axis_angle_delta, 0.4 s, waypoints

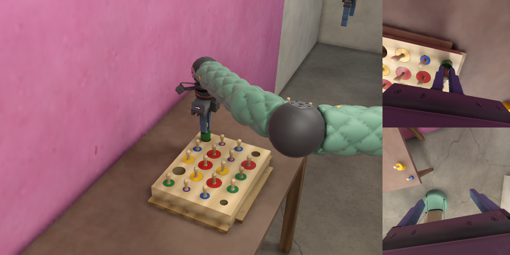R 635 -276 317, 0 0 -100, 14 -99 0, 110. L 841 377 101, 0 0 -100, 13 -99 0, 13. Camera 158 1380 942, 49 -66 -57, -81 -59 -1

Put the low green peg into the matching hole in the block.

right position: 0.0 0.0 0.0
left position: 0.0 -0.2 -0.9; gripper: 0.0
